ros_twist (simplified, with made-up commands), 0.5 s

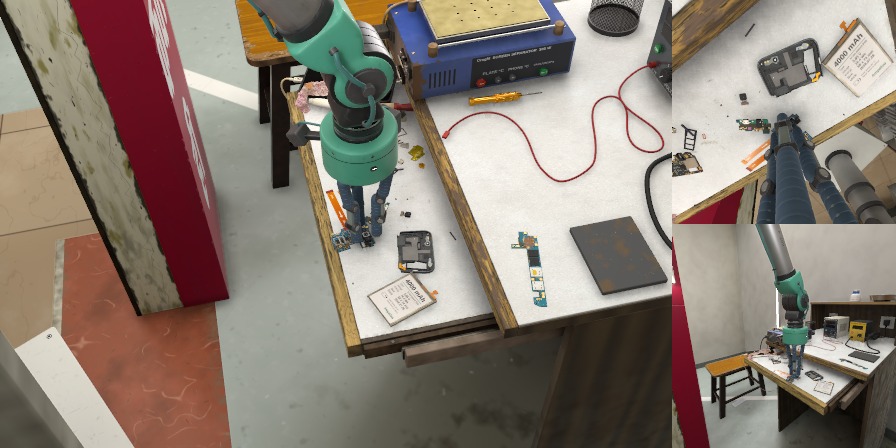R 288 660 17, 0 0 -100, 95 -31 0, 21. Camera 883 212 904, -54 36 -76, 62 79 -6

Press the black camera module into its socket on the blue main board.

twist: {linear: {x: 0.000, y: 0.000, z: 0.010}, angular: {x: 0.00, y: 0.00, z: 0.00}}
gripper: {position: 0.021}
